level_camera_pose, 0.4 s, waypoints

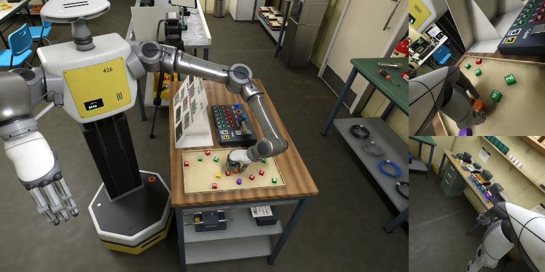R -300 476 312, 0 100 0, 57 0 -82, 104, tips 9 -10 133, 25 112 135, 7 113 135, -11 113 131. L 168 873 707, -1 100 0, 92 1 -39, 17, tips 15 -28 134, 17 -74 135, 7 -47 80, -11 -44 71. Base. Camera 899, 2 69 73, 100 -3 0
R425619328500600500557500418104t500500500i500500500m500500500r500500500 L542718427499600500592501461017t500500500i500500500m500500500r500500500 B500500500

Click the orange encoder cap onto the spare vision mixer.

L542719427500600500592500461009t500494500i499507500m500500499
